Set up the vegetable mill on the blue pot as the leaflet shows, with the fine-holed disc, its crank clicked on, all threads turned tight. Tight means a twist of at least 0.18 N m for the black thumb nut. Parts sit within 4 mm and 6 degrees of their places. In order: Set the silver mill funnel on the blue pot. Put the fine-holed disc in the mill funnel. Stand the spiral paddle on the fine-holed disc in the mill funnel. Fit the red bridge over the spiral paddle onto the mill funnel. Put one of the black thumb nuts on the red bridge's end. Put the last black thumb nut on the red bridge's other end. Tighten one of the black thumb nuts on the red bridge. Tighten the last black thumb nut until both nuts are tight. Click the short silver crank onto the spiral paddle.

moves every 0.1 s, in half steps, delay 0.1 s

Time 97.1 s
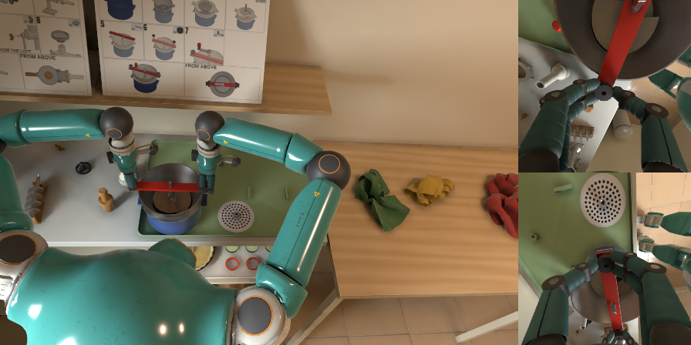C552 R492712402500600500473500404015t500483645i512515646m488516647e558645367 L439712398500600500511500401015t500518645i512486646m488485646e366667387

R501500497499618498500 L497500499499618498500
R501500497499618498500e492474493 L497500499500616500500
R501500497499618498500 L498500501500616500500
R499500498499618498500 L498500501500618500500
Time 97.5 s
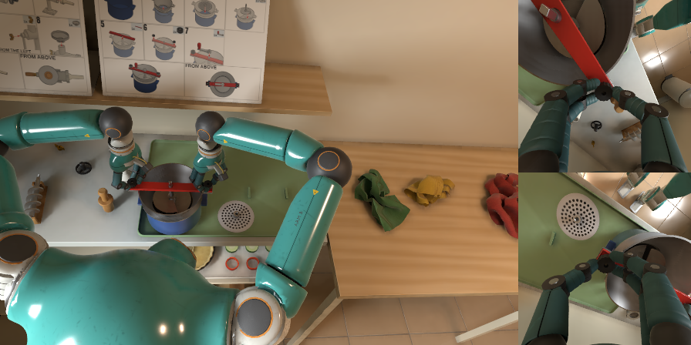C552 R493712401500600500409500459015t500483645i512515646m488516647e557640365 L439712398500600500432500427015t500518645i512486646m488484646e366670387

R499500498499608498500t500508498i500495499m500493498 L498500501500610500500t500493497i500506498m500506498
R500500500500564500500t500503499i500498499m500498499 L498500501500564500500t500498499i500502499m500502499
R500500500500512500500t500499500i500501500m500501500 L498500501500510500500t500501500i500499500m500499500
R500500500500450500500t500498500i500502500m500502500 L498500501500450500500t500502500i500498500m500498500e497488499
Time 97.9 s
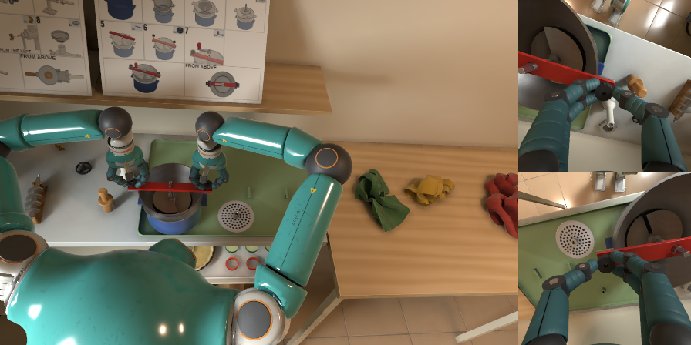C552 R493712401500600500400500507016t500483645i512516646m488517647e556637365 L439712398500600500405500469016t500518645i512485647m488484647e367671387

R499500503500404500500t500497500i500503500m500503500 L500500500500406500500t500503500i500497500m500497500
R501502502501384502500t500496500i500504500m500504500 L500498500500384500500t500504500i500496500m500496500
R499500503501380502500t500495500i500505500m500505500e506516503 L500498500500380500500t500505500i500493500m500495500
R498500501501380502500i500504500m500504500 L502500499500380500500t500503501
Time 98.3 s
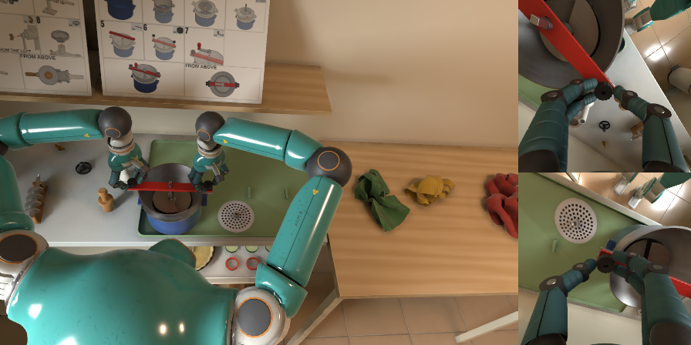C552 R493712402500600500419500442024t500479646i512519646m488520647e557641366 L439712398500600500447500415024t500522645i512481647m488480647e366669387

R498498501500382500500m500502500 L503500498500382500500i500496500
R498500501500382500500 L502500499500380500500i500499500
R498500501501380502500 L503500501500380500500e499484498
R497502499501380502500 L501500502498380501500
